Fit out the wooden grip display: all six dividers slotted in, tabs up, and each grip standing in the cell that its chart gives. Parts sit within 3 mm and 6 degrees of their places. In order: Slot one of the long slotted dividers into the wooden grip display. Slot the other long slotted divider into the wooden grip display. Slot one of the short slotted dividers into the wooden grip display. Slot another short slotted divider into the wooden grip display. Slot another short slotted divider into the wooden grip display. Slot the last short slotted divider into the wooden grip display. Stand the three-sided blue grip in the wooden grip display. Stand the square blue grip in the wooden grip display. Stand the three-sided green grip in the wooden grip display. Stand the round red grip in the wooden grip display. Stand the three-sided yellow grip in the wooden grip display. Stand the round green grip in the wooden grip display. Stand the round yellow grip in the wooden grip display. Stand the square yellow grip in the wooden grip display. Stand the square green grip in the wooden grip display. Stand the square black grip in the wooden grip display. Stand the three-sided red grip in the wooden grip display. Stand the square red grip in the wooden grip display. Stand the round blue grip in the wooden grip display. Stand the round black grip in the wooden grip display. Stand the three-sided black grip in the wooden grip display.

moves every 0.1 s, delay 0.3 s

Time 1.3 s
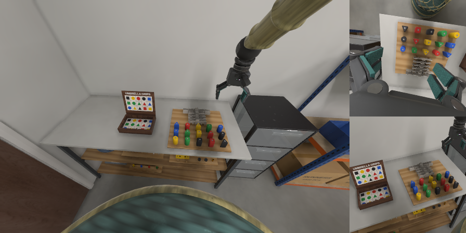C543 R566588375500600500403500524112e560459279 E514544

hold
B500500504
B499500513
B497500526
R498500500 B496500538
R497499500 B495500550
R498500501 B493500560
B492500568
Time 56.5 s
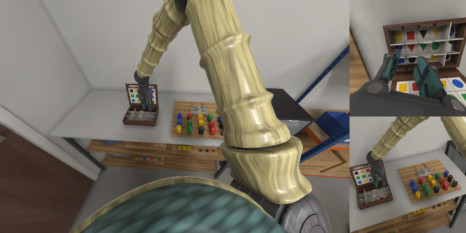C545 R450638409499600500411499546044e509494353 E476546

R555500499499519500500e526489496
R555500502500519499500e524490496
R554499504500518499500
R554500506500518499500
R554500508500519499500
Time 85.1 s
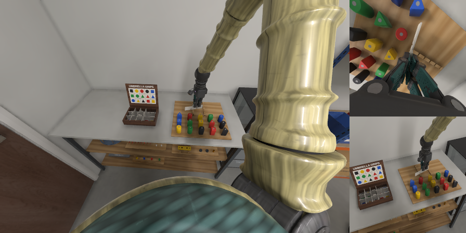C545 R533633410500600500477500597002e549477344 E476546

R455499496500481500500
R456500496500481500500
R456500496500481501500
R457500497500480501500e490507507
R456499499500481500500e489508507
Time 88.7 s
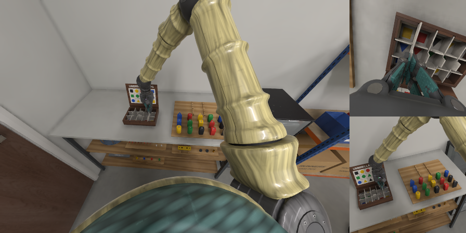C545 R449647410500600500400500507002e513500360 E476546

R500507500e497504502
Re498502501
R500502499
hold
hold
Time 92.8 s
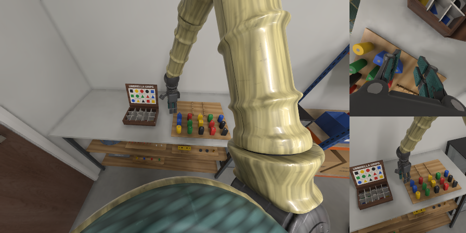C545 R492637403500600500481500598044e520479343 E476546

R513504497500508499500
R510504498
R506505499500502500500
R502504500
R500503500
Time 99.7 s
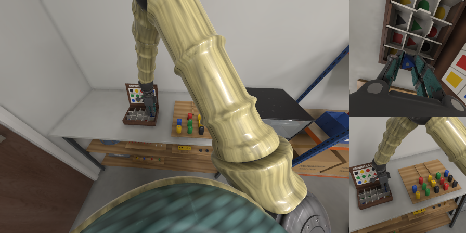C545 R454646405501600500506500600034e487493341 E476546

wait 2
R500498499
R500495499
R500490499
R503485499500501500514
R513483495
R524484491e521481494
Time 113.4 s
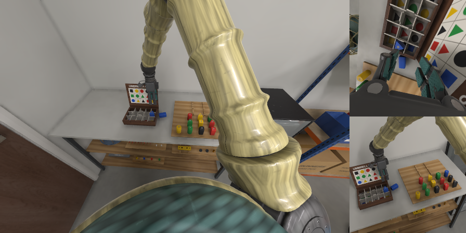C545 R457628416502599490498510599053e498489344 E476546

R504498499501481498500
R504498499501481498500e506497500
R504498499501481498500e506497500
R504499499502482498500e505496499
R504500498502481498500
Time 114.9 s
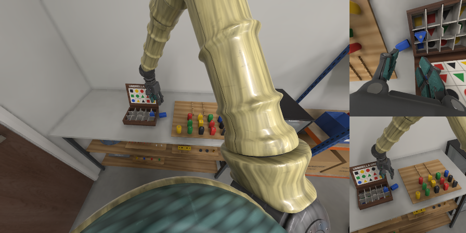C545 R464628414513599509413507549053e507484343 E476546

R503503499503481500500
R503502499503482500500
R503502499502482500500
R503503499502481501500
R503504499502481501500
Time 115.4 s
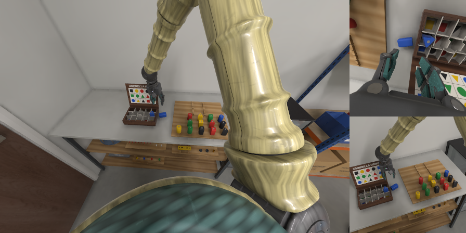C545 R466629414508598517401506515053e513482343 E476546

R503503499502481501500
R503503499502481501500
R503503500502482501500
R502503499502482501500e523503509
R502503499502481502500
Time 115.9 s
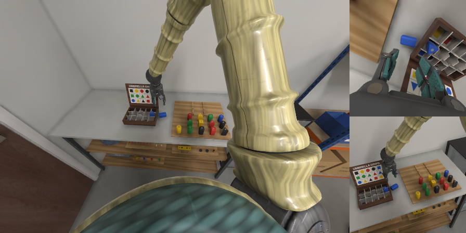C545 R468631413500597523402505480053e520482345 E476546

R502504499502481502500
R503504499502481502500
R502504499502481501500
R502504499501481502500
R502504499501481502500
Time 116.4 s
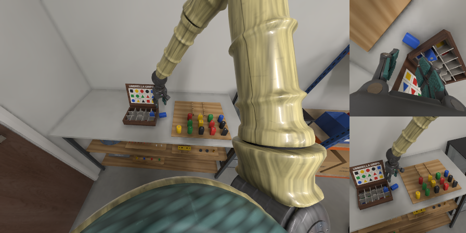C545 R469633413489596525415503448053e533484350 E476546

R504504499501481502500
R502504499501481502500e545523516
R502504499500482502500
R503504499500482503500
R502504499500481503500
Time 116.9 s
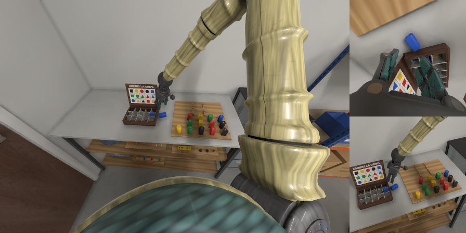C545 R470635413478595521438503421053e550491357 E476546

R502504498500481503500
R502504498500481502500
R502505498500481502500
R501505499500481503500
R501504499500482503500
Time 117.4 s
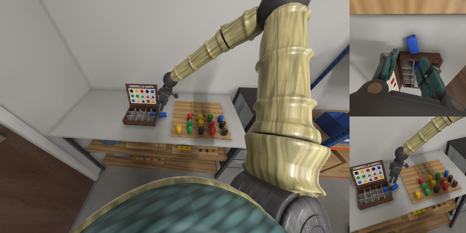C545 R471637412467594512469501405053e574507364 E476546

R502504498499482502500e524534507
R502504498499483502500
R502504499499485502500
R501504499499488502500
R501505499500492501500
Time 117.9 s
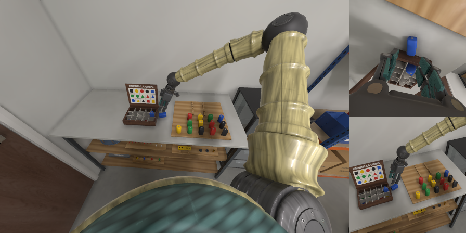C545 R472639411462592499503501400053e588524369 E476546

R502505498500496501500
R501503498
R501502499
hold
hold
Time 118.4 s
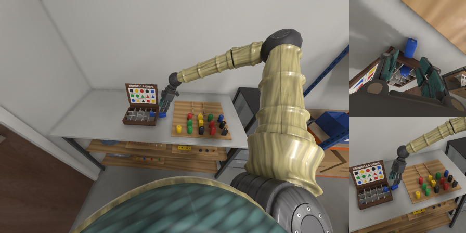C545 R473641411460591491522500403053e593533371 E476546

hold
R499501499500500499492
R499503500
R499507500
R499511500500499500500
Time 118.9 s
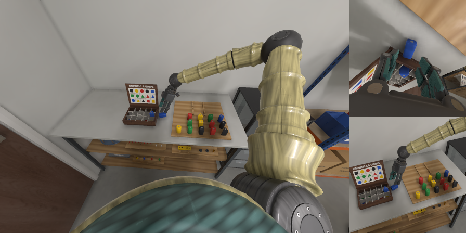C545 R474642411460591491522500403053e593533371 E476546

R499515500
R499517500500499500500
R499518500
R500517500
R500515500
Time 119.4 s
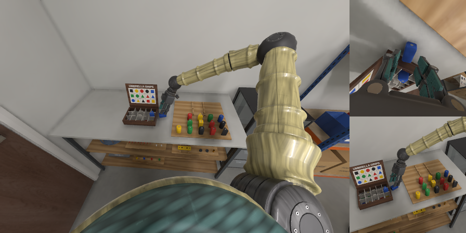C545 R473648411461591490524500403045e591535372 E476546

R500512499
R500509499e500507502
R499506500
R500504500
hold
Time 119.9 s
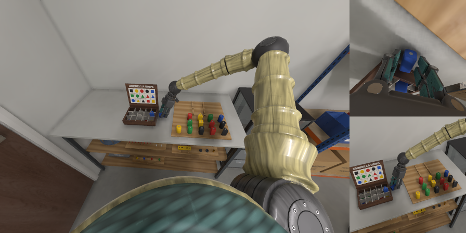C545 R473656411461591490524499403045e588539374 E476546

hold
R499500499
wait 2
R500500500500500500460
R500500500500500500460
R500500499500500500460
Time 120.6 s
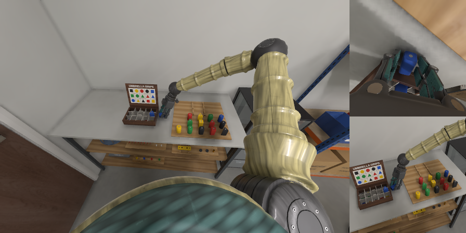C545 R473657411461591490524500403045e588540375 E476546

R499501499500500500470
hold
hold
hold
hold
hold
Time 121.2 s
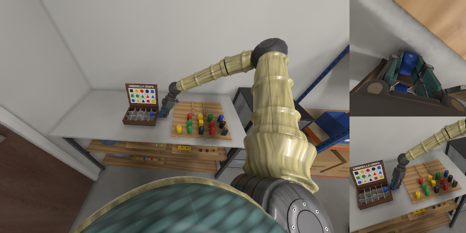C545 R473657411461591490524500403030e588540375 E476546

R500498500
R500495500
R499487500
R499478499
R499467499
R500463500500501499500
R500470501500506497500e500478492
R500482500501512494500e489473494
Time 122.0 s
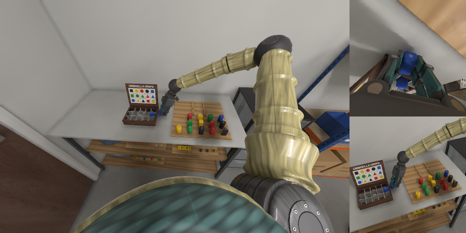C545 R473650411461591490524500403030e590537374 E476546

R500489500501516492500
R500490500501517491500
R501491500500518490500
R502491501500518490500
R503492501499517491500
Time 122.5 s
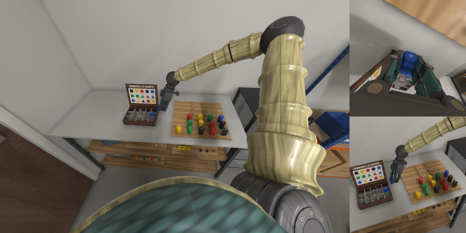C545 R473639411468595498505500400030e587524369 E476546

R504492501499517491500e473476493
R504492501498517491500
R505493500497517491500
R505493500497518492500
R506493501496518492500
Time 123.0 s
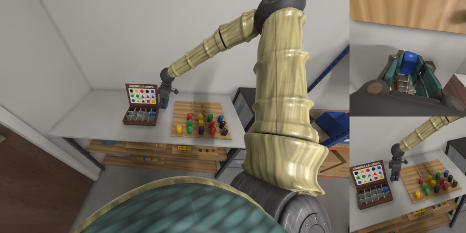C545 R475635412485599504473500404030e571507366 E476546

R507494501496517492500
R507496501495517492500
R507497501495517493500e486499500
R507497501494517493500e489501502
R509498501493518493500e490502503
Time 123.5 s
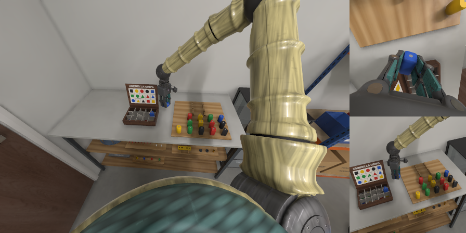C545 R479632412501600500443500418030e559499363 E476546

R508498501493518494500
R508499501493517495500
R508499500493517495500
R508499501493517495500
R508499501492517496500
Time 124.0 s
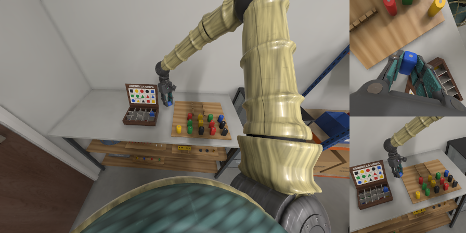C545 R483631413510598486419500441030e553500363 E476546

R508500501492517497500
R508500501492518497500e505511507
R508500501491518497500
R507499501491517498500
R507500501491517499500
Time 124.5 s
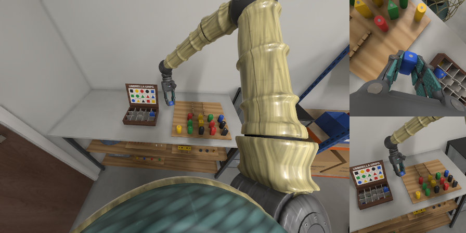C545 R488631414510594469405500469030e551503366 E476546

R507500500491518500500
R508499501491518500500
R508499501492517501500
R507500501492517501500
R507500501491517502500e522514504
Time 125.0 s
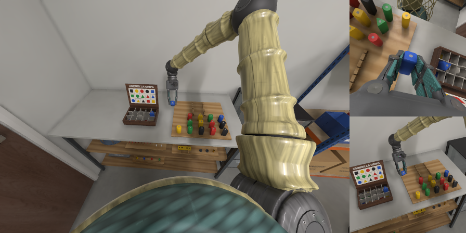C545 R492630415499587452400500502030e555509369 E476546

R507500501491517503500
R508499501492518503500
R507499501492518503500
R506500501492518504500
R507501502492517505500
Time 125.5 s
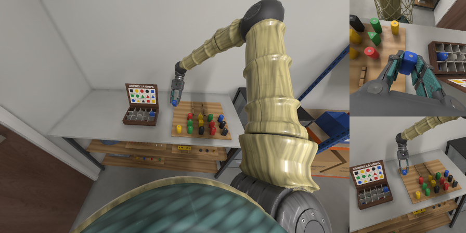C545 R495630415479578442406500534030e565514371 E476546

R507502502493517505500
R507502501493518506500
R506502501494518506500
R506503501494518506500
R505504502494518507500
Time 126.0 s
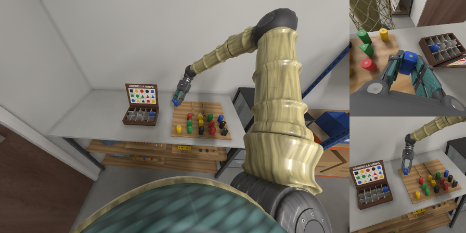C545 R499631416454567442422501562030e578520370 E476546

R505505501495517508500e536517492
R505505501496517508500e537518490
R504505501496518508500e536518489
R503506501496518508500e536520488
R503508501497517507500e534523489
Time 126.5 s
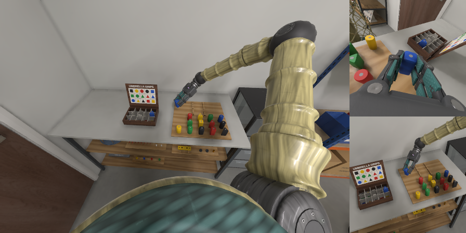C545 R502633417429554454446500584030e596527367 E476546

R503512501498515507500e530524490
R502523501499509505500
R501532500
R500530500500501500500
R500524499
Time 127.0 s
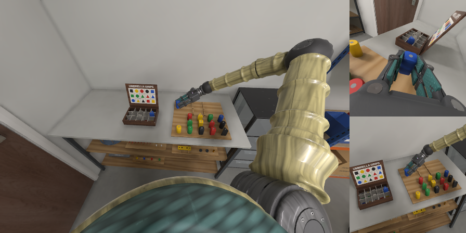C545 R504638418412541475473500596030e613537361 E476546

R500515499
R499509499
hold
hold
R500499500
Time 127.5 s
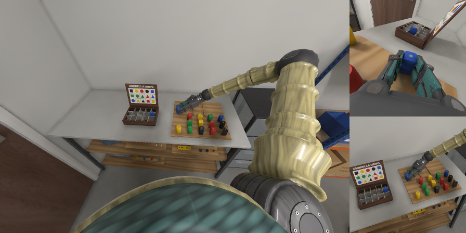C545 R504651419412541476474501597030e613546364 E476546

hold
hold
R499501499
hold
R500501499
hold
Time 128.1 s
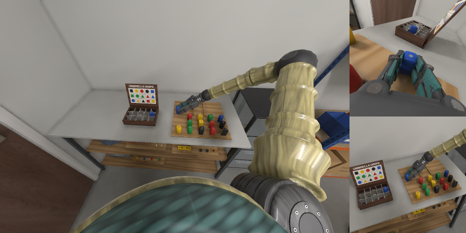C545 R504652419412541476474501597030e613547365 E476546

hold
R500501499500500499516
hold
hold
hold
hold
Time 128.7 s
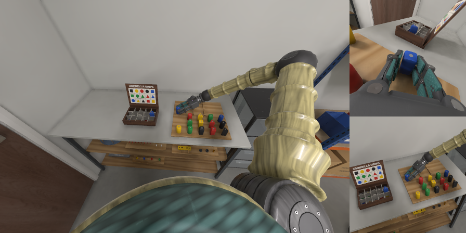C545 R504652418412541477474500597043e613547365 E476546

hold
R500497500
R500494500500500500497
R502488500
R503482501
R505473501
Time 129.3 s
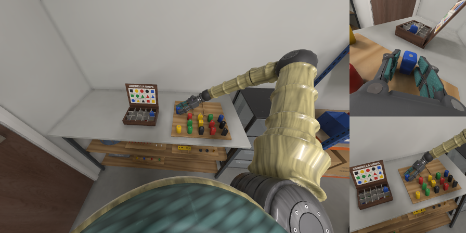C545 R504651418412541476474500597046e613546364 E476546

R506468501501500498500
R505474501502500492500
R502484501503499486500
R500490501504499482500
R501491500505500481500e471453496
